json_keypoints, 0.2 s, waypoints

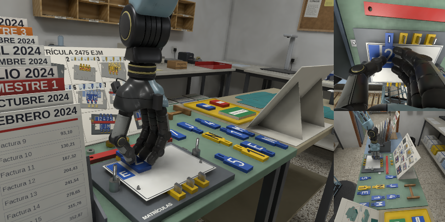R 602 275 61, 0 0 -100, 23 -97 0, 12, tips 0 -19 176, 30 17 178, 0 17 178, -30 17 178. Base. Camera 97 511 335, 82 -49 -29, -49 -87 9
{"arm": {"points": [602.7, 276.0, 181.4, 598.6, 291.2, 61.4, 606.0, 259.7, 61.5], "thumb": [0.0, -18.8, 175.7], "index": [30.3, 17.0, 177.8], "middle": [0.0, 16.9, 178.1], "ring": [-30.3, 17.0, 177.7]}, "base": [0.0, 0.0, 0.000]}

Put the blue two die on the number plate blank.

{"arm": {"points": [603.0, 276.0, 181.6, 597.4, 295.3, 61.5, 607.3, 255.4, 61.7], "thumb": [0.0, -22.8, 175.7], "index": [30.3, 21.0, 177.8], "middle": [0.0, 20.9, 178.1], "ring": [-30.3, 21.1, 177.7]}, "base": [0.3, 0.0, 0.000]}
